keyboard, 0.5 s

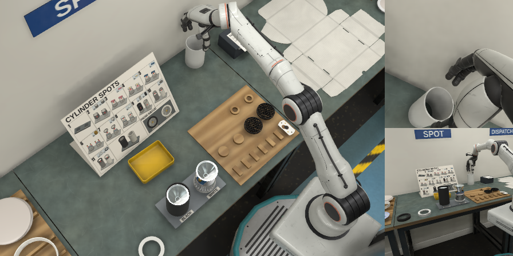R 75 1405 1121, -2 100 3, -58 -4 81, 100, tips 21 5 176, 34 128 178, 9 124 179, -14 58 94, -30 55 85. Base. Camera 1566, 4 89 45, 100 -4 0

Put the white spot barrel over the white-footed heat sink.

> a5 r3 w2 i2 e1 j3 z14 middle 0 6 -2
